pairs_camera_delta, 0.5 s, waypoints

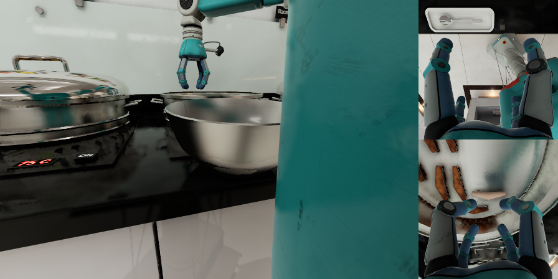R -54 -175 535, -3 95 30, -50 25 -83, 52, tips 0 -33 123, 32 0 123, 0 32 123, -33 0 123. L -295 -195 18, 0 95 31, 50 -27 82, 126, tips 0 73 123, 73 0 123, 0 -73 123, -73 0 123. Camera 994, 0 -95 -31

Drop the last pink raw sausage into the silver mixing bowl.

R: position x=-2 y=+73 z=+23 rotation rx=-1.3 ry=-0.3 rz=+1.0 grip=-1 thumb thumb_x=+0 thumb_y=+0 thumb_z=+0 index index_x=+0 index_y=+0 index_z=+0 middle middle_x=+0 middle_y=+0 middle_z=+0 ring ring_x=+0 ring_y=+0 ring_z=+0 | L: position x=+0 y=+0 z=+0
